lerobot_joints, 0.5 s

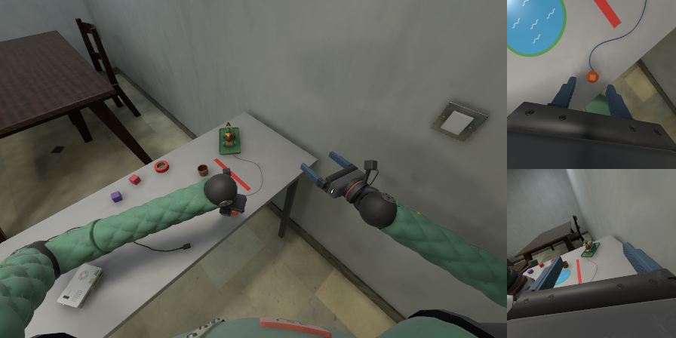R joints -11 58 -20 140 -20 -23 -108, 577 -232 1056, 87 48 -7, 47 -87 -11, 110. L joints 33 36 -66 128 -149 95 59, 542 49 862, 28 -7 -96, -26 -97 0, 56. Torso joints 795. Camera 136 -7 1551, 65 -3 -76, -5 -100 0
{"right_j1.pos": -10.7, "right_j2.pos": 58.4, "right_j3.pos": -19.7, "right_j4.pos": 139.9, "right_j5.pos": -19.7, "right_j6.pos": -23.5, "right_j7.pos": -107.8, "right_grip.pos": 100, "left_j1.pos": 33.4, "left_j2.pos": 36.4, "left_j3.pos": -65.9, "left_j4.pos": 127.8, "left_j5.pos": -148.7, "left_j6.pos": 94.9, "left_j7.pos": 58.8, "left_grip.pos": 51, "t1.pos": 795.4}

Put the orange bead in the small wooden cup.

{"right_j1.pos": -10.7, "right_j2.pos": 58.4, "right_j3.pos": -19.7, "right_j4.pos": 139.9, "right_j5.pos": -19.7, "right_j6.pos": -23.5, "right_j7.pos": -107.8, "right_grip.pos": 100, "left_j1.pos": 32.0, "left_j2.pos": 35.7, "left_j3.pos": -66.9, "left_j4.pos": 123.3, "left_j5.pos": -150.8, "left_j6.pos": 90.5, "left_j7.pos": 57.4, "left_grip.pos": 45, "t1.pos": 795.4}
